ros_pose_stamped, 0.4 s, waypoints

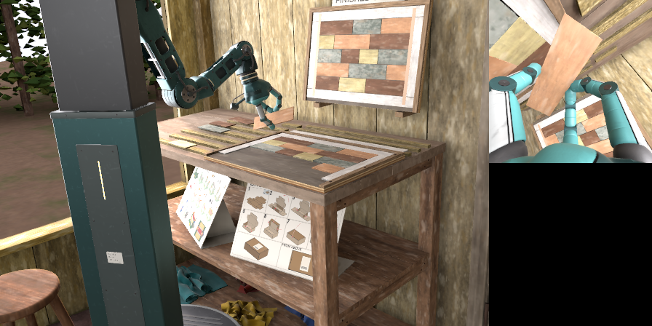R 480 -275 113, 59 -33 -73, 78 1 63, 34, tips 0 -60 154, 7 4 145, -7 4 145. Base. Camera -1157 -704 452, 91 31 -29, 30 -95 -8
pose: {position: {x: 0.4803, y: -0.2752, z: 0.1129}, orientation: {x: 0.692, y: 0.623, z: 0.120, w: 0.344}}
gripper: {position: 0.0341}
thumb: {thumb_x: 0.0000, thumb_y: -0.0601, thumb_z: 0.1540}
index: {index_x: 0.0071, index_y: 0.0041, index_z: 0.1453}
middle: {middle_x: -0.0067, middle_y: 0.0039, middle_z: 0.1451}
base: {forward: 0.0000, left: 0.0000, turn_left: 0.000}

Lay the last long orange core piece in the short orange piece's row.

pose: {position: {x: 0.4630, y: -0.2645, z: 0.1126}, orientation: {x: 0.859, y: 0.320, z: 0.217, w: 0.336}}
gripper: {position: 0.0190}
thumb: {thumb_x: 0.0000, thumb_y: -0.0558, thumb_z: 0.1541}
index: {index_x: 0.0048, index_y: 0.0029, index_z: 0.1442}
middle: {middle_x: -0.0038, middle_y: 0.0019, middle_z: 0.1432}
base: {forward: -0.0001, left: 0.0000, turn_left: 0.000}
